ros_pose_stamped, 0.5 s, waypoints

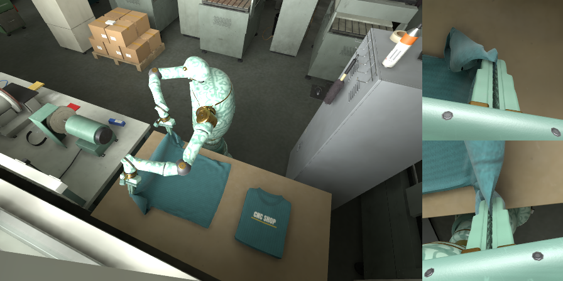R 321 119 152, -11 22 -97, 85 -49 -21, 3. L 554 539 152, 17 47 -87, 88 -47 -9, 3. Base. Camera 170 1025 1283, -9 -58 -81, -99 14 2
right_pose: {position: {x: 0.3213, y: 0.1186, z: 0.1517}, orientation: {x: -0.862, y: -0.491, z: -0.008, w: 0.125}}
right_gripper: {position: 0.0027}
left_pose: {position: {x: 0.5536, y: 0.5393, z: 0.1521}, orientation: {x: -0.835, y: -0.485, z: -0.197, w: 0.168}}
left_gripper: {position: 0.0030}
base: {forward: 0.0000, left: 0.0000, turn_left: 0.000}

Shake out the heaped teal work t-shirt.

right_pose: {position: {x: 0.3307, y: 0.1133, z: 0.1437}, orientation: {x: -0.863, y: -0.490, z: -0.008, w: 0.125}}
right_gripper: {position: 0.0032}
left_pose: {position: {x: 0.5629, y: 0.5340, z: 0.1441}, orientation: {x: -0.832, y: -0.491, z: -0.199, w: 0.165}}
left_gripper: {position: 0.0000}
base: {forward: -0.0001, left: 0.0000, turn_left: 0.000}
